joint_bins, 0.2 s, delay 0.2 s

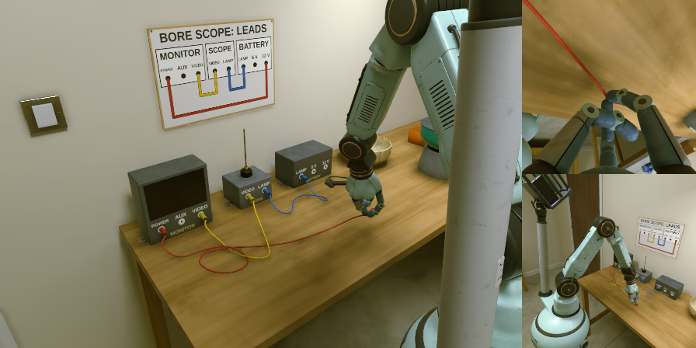R joints 17 24 124 -38 23 102, 366 -189 53, 2 -29 -96, 10 -95 29, 13, tips 0 28 100, 6 1 144, -10 2 144. Torso joints 271. Base. Camera -180 545 629, 74 -50 -45, -57 -82 -3

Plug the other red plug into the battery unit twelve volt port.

130 133 119 122 127 102 0 128 128 128 128 128 128 128 128 128 128 128 128 128
